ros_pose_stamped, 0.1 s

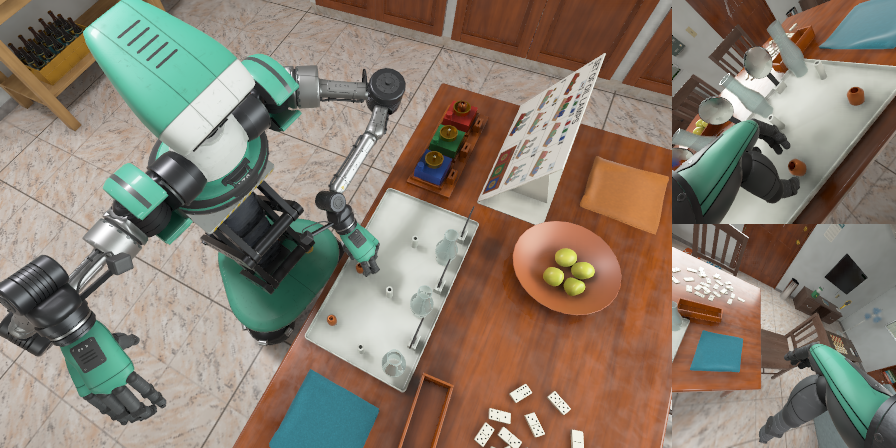R 397 -417 435, -1 0 -100, 94 -34 0, 96, tips 15 -12 123, 21 106 124, 4 106 125, -13 107 122, -28 104 102. L 459 51 52, 0 0 -100, -99 15 1, 43, tips 15 -18 125, 24 -76 126, 6 -76 125, -10 -40 66, -21 -39 60. Base. Camera 755 -260 1092, -36 31 -88, 78 62 -10
right_pose: {position: {x: 0.3969, y: -0.4175, z: 0.4349}, orientation: {x: -0.819, y: -0.574, z: 0.004, w: 0.000}}
right_gripper: {position: 0.0960}
right_thumb: {thumb_x: 0.0150, thumb_y: -0.0121, thumb_z: 0.1231}
right_index: {index_x: 0.0211, index_y: 0.1057, index_z: 0.1242}
right_middle: {middle_x: 0.0040, middle_y: 0.1063, middle_z: 0.1253}
right_ring: {ring_x: -0.0125, ring_y: 0.1067, ring_z: 0.1216}
right_little: {little_x: -0.0281, little_y: 0.1044, little_z: 0.1022}
left_pose: {position: {x: 0.4585, y: 0.0513, z: 0.0524}, orientation: {x: 0.653, y: -0.758, z: -0.003, w: 0.001}}
left_gripper: {position: 0.0432}
left_thumb: {thumb_x: 0.0148, thumb_y: -0.0176, thumb_z: 0.1246}
left_index: {index_x: 0.0239, index_y: -0.0758, index_z: 0.1255}
left_middle: {middle_x: 0.0060, middle_y: -0.0759, middle_z: 0.1255}
left_ring: {ring_x: -0.0097, ring_y: -0.0403, ring_z: 0.0661}
left_little: {little_x: -0.0214, little_y: -0.0392, little_z: 0.0595}
base: {forward: 0.0000, left: 0.0000, turn_left: 0.000}

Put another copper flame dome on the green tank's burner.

right_pose: {position: {x: 0.3972, y: -0.4175, z: 0.4348}, orientation: {x: -0.819, y: -0.574, z: 0.004, w: 0.000}}
right_thumb: {thumb_x: 0.0149, thumb_y: -0.0120, thumb_z: 0.1231}
right_index: {index_x: 0.0211, index_y: 0.1056, index_z: 0.1243}
right_ring: {ring_x: -0.0126, ring_y: 0.1067, ring_z: 0.1216}
left_pose: {position: {x: 0.4577, y: 0.0512, z: 0.0364}, orientation: {x: 0.653, y: -0.757, z: -0.003, w: 0.000}}
left_gripper: {position: 0.0352}
left_thumb: {thumb_x: 0.0148, thumb_y: -0.0225, thumb_z: 0.1246}
left_index: {index_x: 0.0239, index_y: -0.0704, index_z: 0.1255}
left_middle: {middle_x: 0.0060, middle_y: -0.0710, middle_z: 0.1255}
left_ring: {ring_x: -0.0098, ring_y: -0.0402, ring_z: 0.0655}
left_little: {little_x: -0.0210, little_y: -0.0391, little_z: 0.0597}
